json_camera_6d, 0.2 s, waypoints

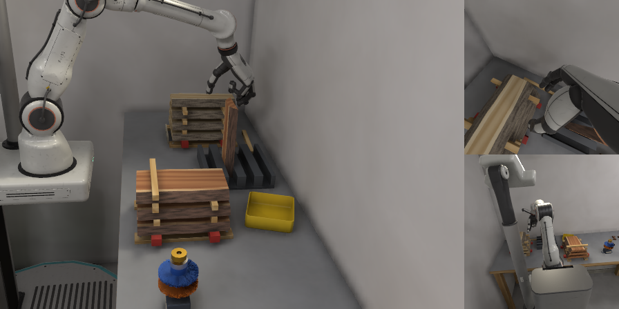R -26 -217 1638, -44 67 60, 89 26 37, 99, tips 21 9 176, 33 129 178, 9 129 178, -14 57 93, -30 56 84. Base. Camera 741, 8 -89 -44
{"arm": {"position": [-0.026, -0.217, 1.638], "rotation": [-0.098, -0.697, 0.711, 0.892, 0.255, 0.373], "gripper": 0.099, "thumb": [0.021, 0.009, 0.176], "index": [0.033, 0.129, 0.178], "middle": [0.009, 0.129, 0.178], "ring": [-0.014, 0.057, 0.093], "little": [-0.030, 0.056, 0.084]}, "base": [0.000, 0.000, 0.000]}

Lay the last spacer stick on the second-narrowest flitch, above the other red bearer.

{"arm": {"position": [-0.016, -0.215, 1.636], "rotation": [-0.119, -0.666, 0.736, 0.915, 0.215, 0.342], "gripper": 0.076, "thumb": [0.021, 0.022, 0.176], "index": [0.033, 0.116, 0.178], "middle": [0.009, 0.117, 0.178], "ring": [-0.014, 0.057, 0.093], "little": [-0.030, 0.056, 0.084]}, "base": [0.000, -0.001, 0.000]}
